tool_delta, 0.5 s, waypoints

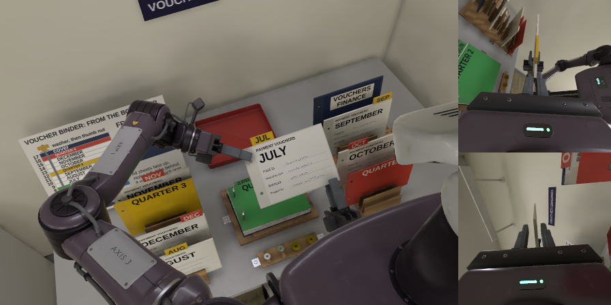R 180 799 453, -27 -58 77, -19 82 55, 25. L -23 725 495, 93 33 -17, 19 -82 -54, 5. Base. Camera 1034, -7 82 57, 100 9 0

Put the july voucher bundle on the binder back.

R500500509499500500475 L500501500500500500496 B500500500
